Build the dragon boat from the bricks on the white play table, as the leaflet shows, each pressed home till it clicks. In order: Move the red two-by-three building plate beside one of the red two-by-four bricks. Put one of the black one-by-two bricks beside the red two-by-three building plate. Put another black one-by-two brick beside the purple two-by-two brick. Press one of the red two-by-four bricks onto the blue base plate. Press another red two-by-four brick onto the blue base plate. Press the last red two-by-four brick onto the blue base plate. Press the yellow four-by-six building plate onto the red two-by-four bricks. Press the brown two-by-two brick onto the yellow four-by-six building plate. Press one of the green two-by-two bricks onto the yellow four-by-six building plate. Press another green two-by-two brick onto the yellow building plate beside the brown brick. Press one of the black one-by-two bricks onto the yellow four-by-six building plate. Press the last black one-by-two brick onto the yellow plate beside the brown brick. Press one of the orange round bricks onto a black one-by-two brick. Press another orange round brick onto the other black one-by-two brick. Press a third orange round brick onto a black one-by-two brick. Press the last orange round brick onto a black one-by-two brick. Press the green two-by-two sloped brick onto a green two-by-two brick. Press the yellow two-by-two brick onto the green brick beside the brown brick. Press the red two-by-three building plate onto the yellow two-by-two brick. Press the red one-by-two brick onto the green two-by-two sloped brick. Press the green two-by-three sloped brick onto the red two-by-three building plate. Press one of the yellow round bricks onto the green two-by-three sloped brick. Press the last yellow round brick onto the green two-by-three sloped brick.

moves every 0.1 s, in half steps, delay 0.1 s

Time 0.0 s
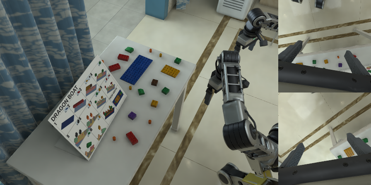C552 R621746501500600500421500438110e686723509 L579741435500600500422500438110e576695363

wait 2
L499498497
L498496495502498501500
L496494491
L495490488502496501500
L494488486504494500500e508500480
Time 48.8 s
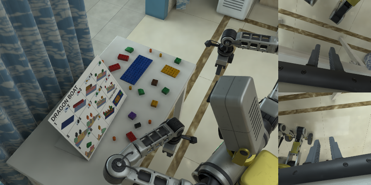C552 R600766491500600500540500592025e665707460 L535798401500600500456500410024e479733356

L502500501500502500500 B499500439
B500500432
R502500501 B500500427
B500500425
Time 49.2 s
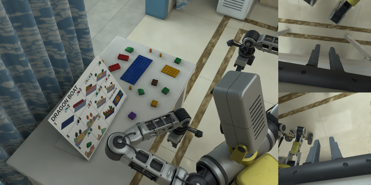C552 R622766489500600500555500584025e678707449 L542798411500600499440500420024e479733373

B500500425
B500500428
B500500434
B500500442
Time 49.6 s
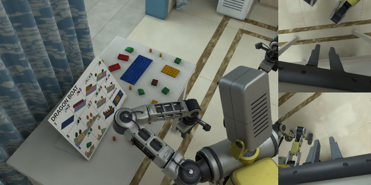C552 R653766479500600500574500568025e699707423 L555798423500600499422500437024e486733405

B500500451
B501500462
R497500501 B501500474
B500500487
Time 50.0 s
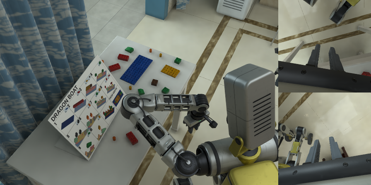C552 R666766472500600500581500558025e705707411 L563798428500600499415500447024e492733418

R497500501 L498500499 B504500497
B514500501
B528500500
L500500504500498500500 B540500498
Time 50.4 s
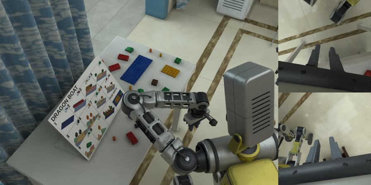C552 R665765477500600500582500558025e704707416 L562798434500600500415500447024e491733424

B550500498
B557500498
B562500498
B563500498
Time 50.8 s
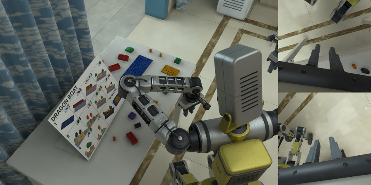C552 R661766497500600500582500557025e700707432 L558798455500600500415500447024e488733442

B561500498
B555500498
B548500499
B538500499
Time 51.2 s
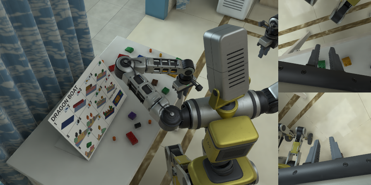C552 R656766522500600500582500557025e695706458 L553798480500600499415500447024e482733468

B526500499
B513500500
B504500503
L499500497 B501500511
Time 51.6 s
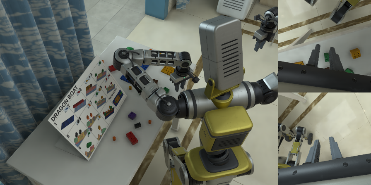C552 R654766532500600500582500557025e692706470 L551798490500600499415500447024e480733481

B504500521
R499500502 B507500532
B510500542
B512500551
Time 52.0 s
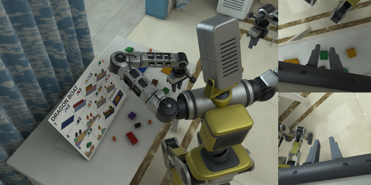C552 R644766540500600500577500564025e687706482 L544798488500600500420500440024e475733473

R497500501 B514501559
B515501566
L498500499 B515501571
B516501575
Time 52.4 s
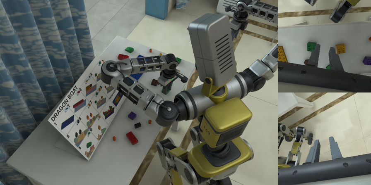C552 R618766555500600500563500578025e672706507 L531798485500600500433500425024e465733457

B517501578
B518501579
B517501578
B516501576
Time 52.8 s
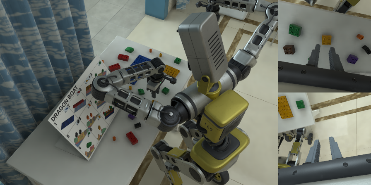C552 R588766566500600500545500589025e654706527 L517798479500600500450500413024e460733440

B516501573
B515501569
B514501563
B512501555
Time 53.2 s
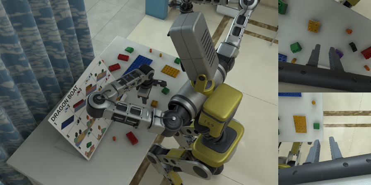C552 R552766569500600500522500597025e621706550 L504798469500600500473500404024e458733414

B510501546
B508500537
B506500527
R502500501 B503500516
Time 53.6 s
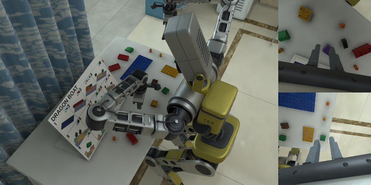C552 R534766568500600500511500599025e605706557 L498798462500600500484500401024e459733403

R504500500 L501500503
hold
hold
hold
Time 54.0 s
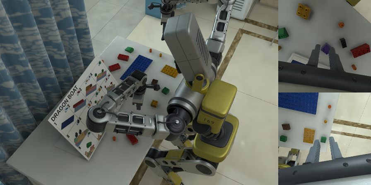C552 R533766568500600500510500600025e605707557 L498798462500600500485500401024e459733402

R496502500500500500528
R476516499501502503500
R451532499502506505500
R427546498503508511500
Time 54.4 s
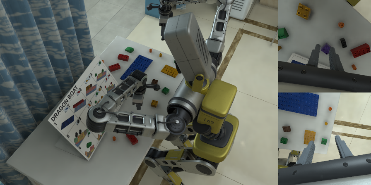C552 R528769568498600501512499599053e600705558 L498798462500600500485500401024e459733402

R411556497502508513500
R403562497504510513500
R397564498503510515500e415518517
R395566498503510515500e418542527
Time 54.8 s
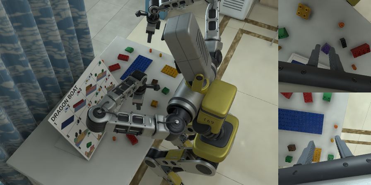C552 R510780567491600504518498598053e587704559 L498798462500600500485500401024e459733402

R395568498503510515500e419552526
R395568498502510517500e418548514
R400566498501510516500e419540501
R413560498502508514500e425532493
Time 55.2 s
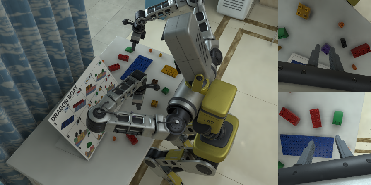C552 R488795566481598506525499597053e568714563 L498798462500600500485500401024e459733402

R427554498502506513500e437530492
R448546500502506510500e454528494
R469538500e471528499
R486522502
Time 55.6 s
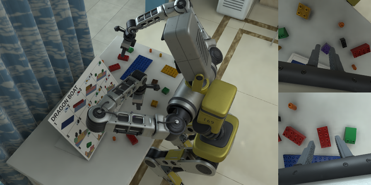C552 R474808566475596508530500595053e553722562 L498798462500600500485500401024e459733402

R495506502501500503500
hold
hold
R500516500
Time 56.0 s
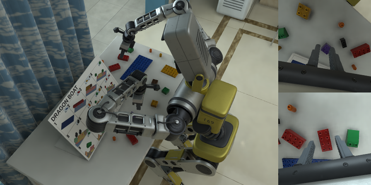C552 R473808566473596508530500595053e552723562 L498798462500600500485500401024e459733402

R499530497e493518505
R498534499e493522505
R500526500e494516503
R500518500e496512503
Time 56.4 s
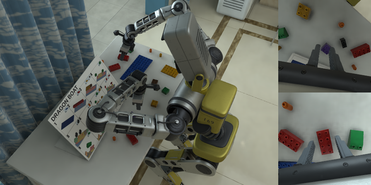C552 R473815566474596508530500595053e551727563 L498798462500600500485500401024e459733402

R500508500e497506501
R500504500e500502500
R500500500
hold
hold
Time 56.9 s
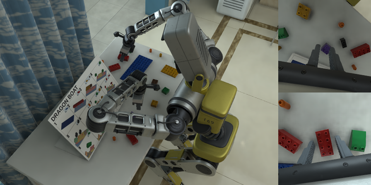C552 R473816566473596508530500595053e551728563 L498798462500600500485500401024e459733402

R500500500500502500460
R500500500500502500460
R500500500500500500460
R500500500501498498469
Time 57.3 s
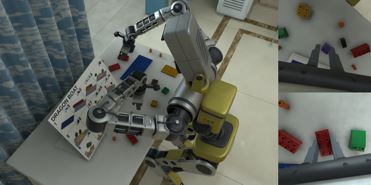C552 R473816566474596508531500595030e551728563 L498798462500600500485500401024e459733402

hold
R500500500500500500500
R504488497500496500500
R509468491501486498500
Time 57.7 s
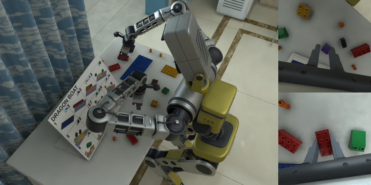C552 R473815566474596508529500596030e551727563 L498798462500600500485500401024e459733402

R515460481500470496500
R524470472499454493500
R533482463499440493500
R537486459498432495500e536508518
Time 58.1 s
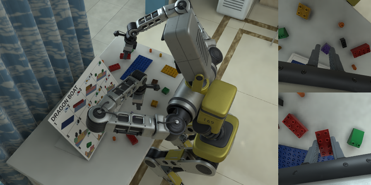C552 R478808560476597500497499600030e557725565 L498798462500600500485500401024e459733402

R540492458500428496500e533514519
R540496458499426497500
R538498457496430500500e524506510
R535502459495436502500e518500505
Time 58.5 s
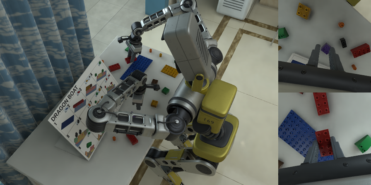C552 R487807550481597488446500584030e564727568 L498798462500600500485500401024e459733402

R532506465496442503500e512498502
R527508469495448504500e508498502
R522514475495458504500
R515524483498470504500
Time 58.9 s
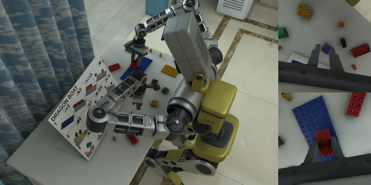C552 R493808544485597479420500560030e566726569 L498798462500600500485500401024e459733402

R507524490499484502500e494504499
R503512495
R501502498500498500500
hold
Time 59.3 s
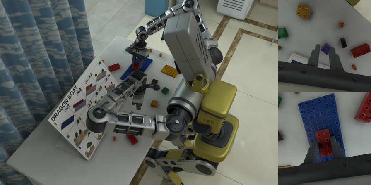C552 R494812542486596477414500551030e565727569 L498798462500600500485500401024e459733402

hold
R499506502
R499510502500498500500
R498508499
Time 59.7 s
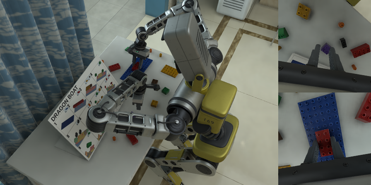C552 R494813542487596476413500550030e565728569 L498798462500600500485500401024e459733402

hold
R500504500
hold
hold
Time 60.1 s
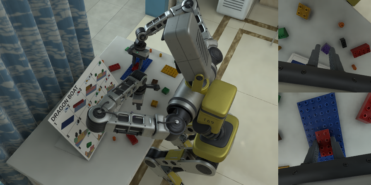C552 R494813542486596476413500549030e565728569 L498798462500600500485500401024e459733402

R501506503
R500514500
R500524500
R499530497
R501530498
R500516500
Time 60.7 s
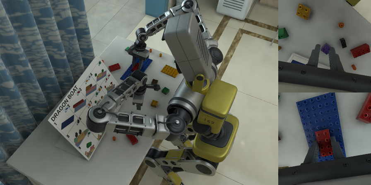C552 R494814542486596476413500550031e564729569 L498798462500600500485500401024e459733402

R502504501
R502502501
hold
hold
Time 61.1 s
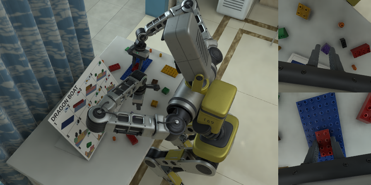C552 R494814542486596476413500549030e564728569 L498798462500600500485500401024e459733402

hold
R500502500499500497523 L500500500500500500529
hold
R500500500
hold
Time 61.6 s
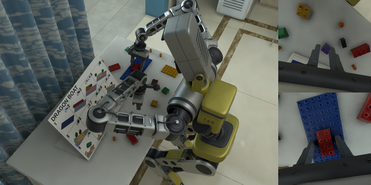C552 R494815542487596476413501549053e564728569 L498798462500600500485500401024e459733402

hold
hold
hold
hold
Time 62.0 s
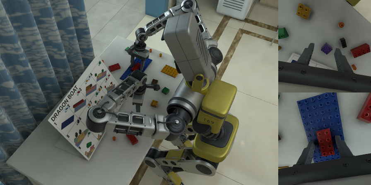C552 R494815542487596476413501549053e564728569 L498798462500600500485500401053e459733402

R500496500 L499502497500502500500
R503474504502500501500 L494504477495516497500
R505450507 L488508453492532494500
R519430516 L483512433489544490500
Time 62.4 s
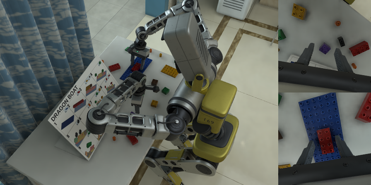C552 R495811543487596477413500549053e565727569 L497799459502600497477498403053e459734400

R530422525 L481514420489552487500
R539418534 L481516411488558485500
R543420538e569496506 L480518408487562482500
R543430538500500500500 L481520416488556480500
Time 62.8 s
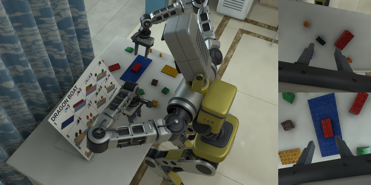C552 R501793549486596477413500550053e576722569 L493802441509599487440495420053e460740384

R539446534 L483520428490548484500
R528476524 L486526448495536488500
R519502516 L491528466497522492500
R509510509 L495518484497510496500
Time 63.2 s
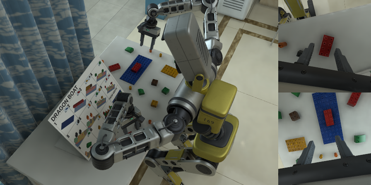C552 R509785555486596477413499550053e588724570 L490808426515596478417500444053e466746369

hold
hold
R500500500
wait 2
R503498504500502500500
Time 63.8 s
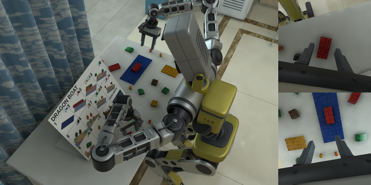C552 R509785556486596477413500550053e589724570 L490808426515596477416500445053e466746369

R506498510500504500500
R511498514500506500500
R513496518503508499500e515496497
R516494522503510499500e516492495
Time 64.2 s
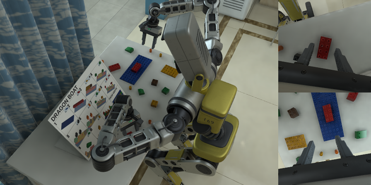C552 R512785559486596478415499553053e591724570 L490808426515596477416500445053e466746369

R518492525503512499500e522496496
R521494529503516499500e527500496
R526494529503516499500e531502496
R529494531500516500500e532500494
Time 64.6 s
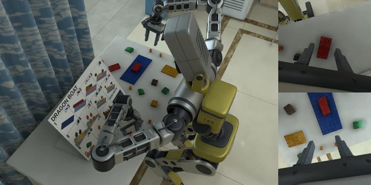C552 R516783565484597481422499562053e597724569 L490808426515596477416500445053e466746369

R531494532500520500500e534504495
R533496533500522500500e534508495
R535500532498520499500e537512494
R534502529498520499500e535514493
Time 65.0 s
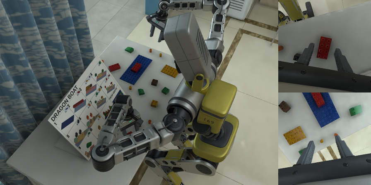C552 R523782572481597483432499573053e605726568 L490808426515596477416500445053e466746369

R534504526496522500500e534520495
R534506522495522502500e537522494
R533510519493520501500e534524495
R529512513491520500500e529530497
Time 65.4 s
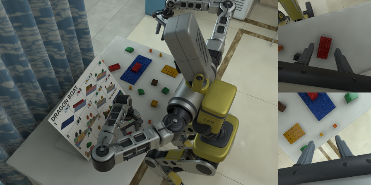C552 R531784577477596482445502583053e613731567 L490808426515596477416500445053e466746369

R525516508491520500500e524530497
R519520503491518500500e522534498
R513520498488514501500e515540501
R508522493487512500500e510542503
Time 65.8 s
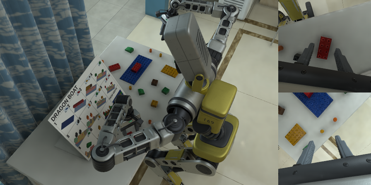C552 R535788578474594478456509590053e617739567 L490808426515596477416500445053e466746369

R501524489487512500500e504544505
R493524483488508501500e499542506
R486520479489506499500e492540507
R481520476490504497500e485540508
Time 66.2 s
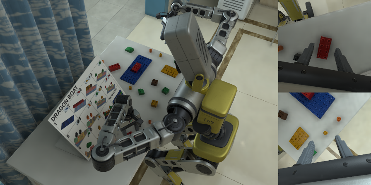C552 R534792575472592472462516591053e618746567 L490808426515596477416500445053e466746369

R478518473490502497500e478538511
R473514470492498498500e473536513
R469510468493496496500e468524513 Le502500501
R466506469496496495500e463516515
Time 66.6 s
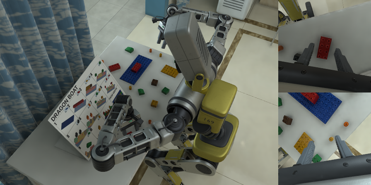C552 R529796569474590466463523590053e613754569 L490808426515596477416500445053e466746369

R468504470498496495500e464510513 L500500500
R468502470501494494500e460506513
R467498472503492495500e458502512
R471494474505492494500e456498511
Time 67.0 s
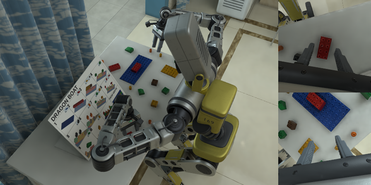C552 R521796561480591465459525588053e602757573 L490808426515596477416500445053e466746369

R474492477506494492500e459490510
R474492480509494491500e461482509
R477490484511494492500e462480507
R482488486513496493500e463478506
